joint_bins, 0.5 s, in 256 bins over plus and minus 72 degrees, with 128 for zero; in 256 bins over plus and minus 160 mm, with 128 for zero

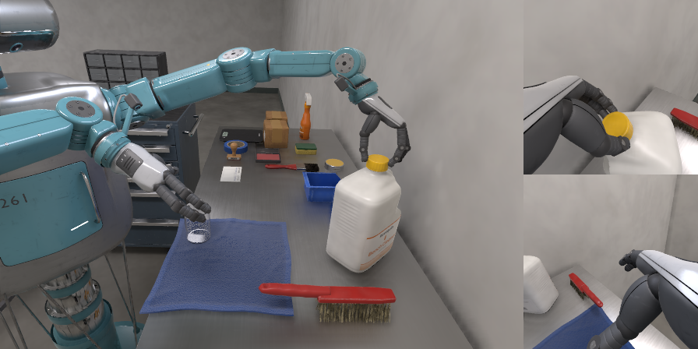R joints 106 -2 -88 109 -138 82 -31, 416 194 1168, 19 72 -67, 97 -25 0, 96, tips 15 -35 108, 21 128 109, 4 128 110. L joints -48 124 49 47 118 -57 13, 599 563 1187, 11 -24 -97, -91 -42 0, 40, tips 15 -19 125, 21 -73 125, 4 -74 125. Torso joints 340. Camera 827 -55 1456, -61 64 -47, 71 70 3

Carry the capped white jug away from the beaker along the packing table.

128 128 128 128 128 128 128 255 128 128 128 128 128 128 128 128 128 121 130 130 120 132 130 123 67 128 128 128 128 128 128 128 128 128 128
